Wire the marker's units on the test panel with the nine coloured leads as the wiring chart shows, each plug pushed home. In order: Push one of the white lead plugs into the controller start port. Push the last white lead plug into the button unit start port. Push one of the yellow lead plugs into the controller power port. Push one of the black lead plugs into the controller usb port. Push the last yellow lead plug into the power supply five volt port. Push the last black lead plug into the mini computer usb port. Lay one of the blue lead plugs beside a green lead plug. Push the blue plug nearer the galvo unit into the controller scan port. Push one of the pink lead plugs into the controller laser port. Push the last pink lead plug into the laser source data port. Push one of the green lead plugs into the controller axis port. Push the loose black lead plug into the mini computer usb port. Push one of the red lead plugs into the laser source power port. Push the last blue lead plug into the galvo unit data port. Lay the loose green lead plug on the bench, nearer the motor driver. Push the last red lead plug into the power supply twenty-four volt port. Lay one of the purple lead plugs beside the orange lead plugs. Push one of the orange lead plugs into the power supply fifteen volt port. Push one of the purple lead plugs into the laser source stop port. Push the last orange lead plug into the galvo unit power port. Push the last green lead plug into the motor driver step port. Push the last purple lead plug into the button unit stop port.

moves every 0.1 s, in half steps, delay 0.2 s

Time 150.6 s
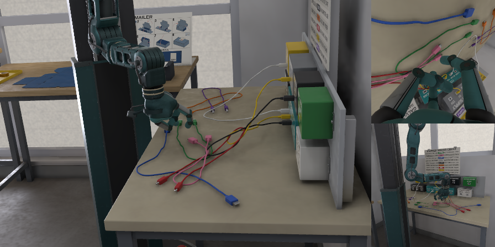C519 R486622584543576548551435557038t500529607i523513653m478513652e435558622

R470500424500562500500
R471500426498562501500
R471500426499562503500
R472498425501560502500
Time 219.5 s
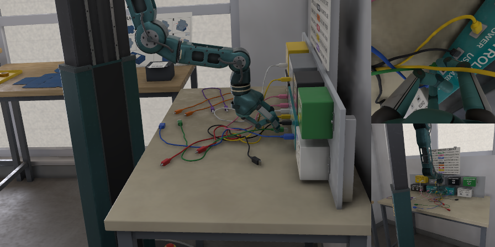C519 R558632594566575493575434491024t500530607i514508651m487507650e471556602

R504496490
R502496490
R505494491
R506496493
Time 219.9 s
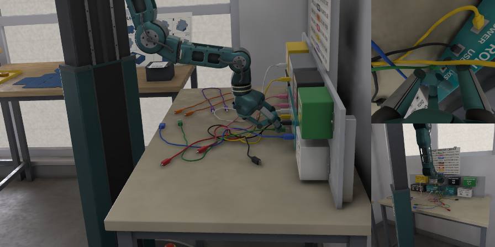C519 R559631592566575493574433492023t500529607i514508651m487507650e472556602

R508500494
R508502494
R511500495
R510500498
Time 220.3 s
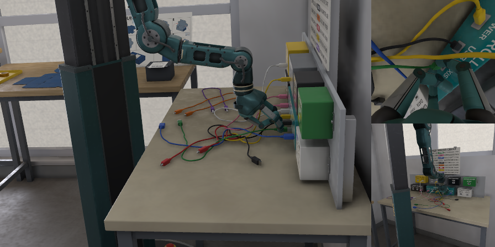C519 R561631591566575493574433492024t500530607i514508651m487507650e473556601

R510500498
R513498499
R514498498
R516500497
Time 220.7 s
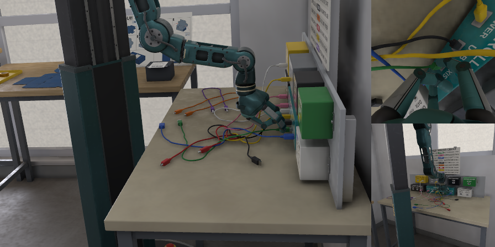C519 R562631590566575493574434492023t500529607i514508650m487507650e475555601

R518500497499498498500
R518498497
R521498498499500498500
R524498496
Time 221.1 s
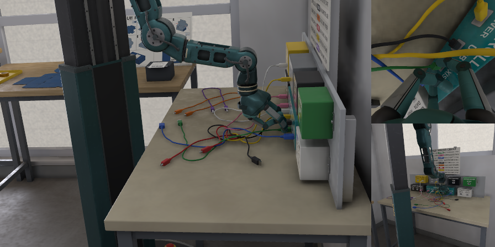C519 R563631590566575493574434493023t500530607i514508650m488507649e477555601

R527498497
R529496496
R529498496
R529498496t500500498
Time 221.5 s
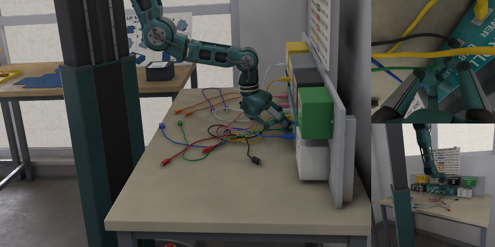C519 R565631590566575493575434493023t500529607i514508650m488507649e479554600

R504502498500500500500
R503500501
R506500499500500500500
hold
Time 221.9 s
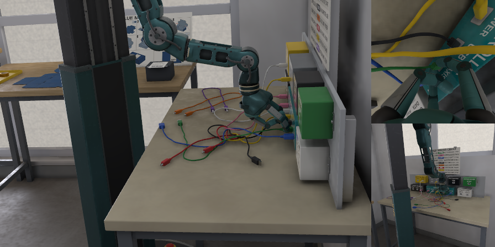C519 R564631590566575493575434493023t500529605i514508650m488507649e478554601

hold
hold
R506498499499500498500t500500502i489494494m510494494
Ri509505499m491505499
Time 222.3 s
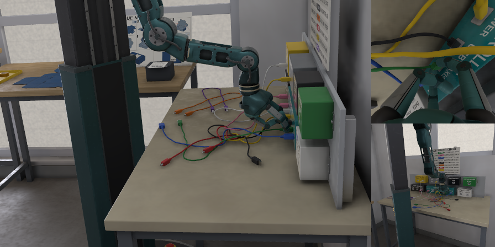C519 R564631590566575493575434493023t500529605i514508650m488507649e478554601

Ri509505498m491505498
Rt500500499i509505498m491505498
Rt500500498i507504501m490506501
Ri502501503m496502503
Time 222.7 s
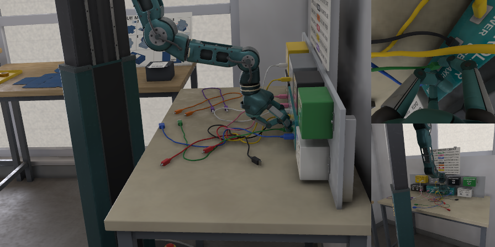C519 R565631590567574493574433493035t500529607i521512648m480512647e478554601

Ri499500504m500500504
Rt500500501
Rm502499502
hold
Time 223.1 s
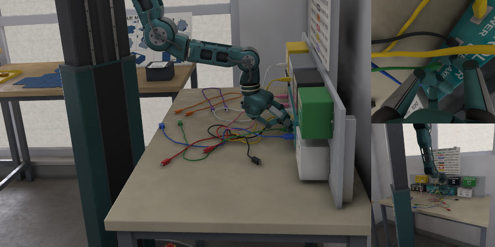C519 R565631590567574493574433493039t500529605i524514652m476514651e478554601

Rt500500501
hold
R498498501
R487484501m501500500
R472468501
R443454498
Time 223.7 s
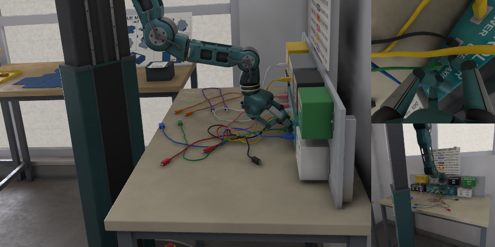C519 R565630590567574493574433493038t500530607i523513652m477513652e477555601

R418444491
R404438484
R405440475500504500500
R426460464501522502500
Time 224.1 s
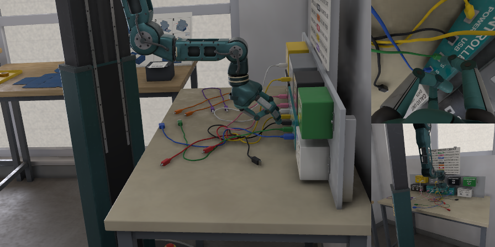C519 R552620589566574493574433493038t500529607i523513652m478513652e459557603

R450482454502542506500
R474502450502554506500
R489512448502558504500
R496516450501560502500
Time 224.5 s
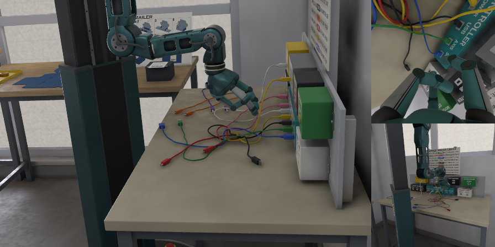C519 R538613580562576481573435477038t500530607i523513652m478513652e451557605

R498518449500560500500
R498518449500558500500
R500516448500558500500
R500518448500560500500
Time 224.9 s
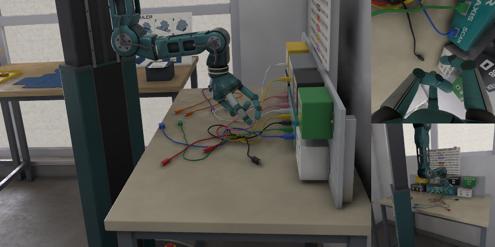C519 R536616569548577457557436449038t500530607i523513652m478513652e457557603

R500518450498556501500
R501512461500546500500
R501508471500532500500
R500504485500516500500
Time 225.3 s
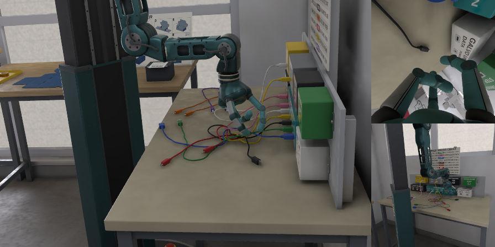C519 R536620557526577441532436430038t500530607i523513652m478513652e465557600

hold
hold
hold
B496500500
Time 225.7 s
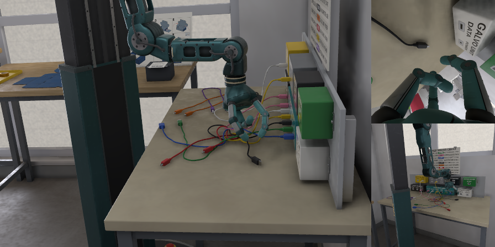C519 R536621555520577439524436427038t500530607i523513652m478513652e467557599

B485500500
B474500500
B472500499
B482500499
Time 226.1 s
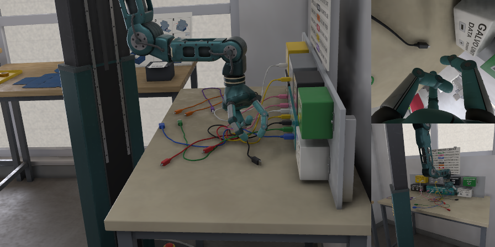C519 R534621557520577439524436427038t500530607i523513652m478513652e463557603

hold
hold
hold
hold
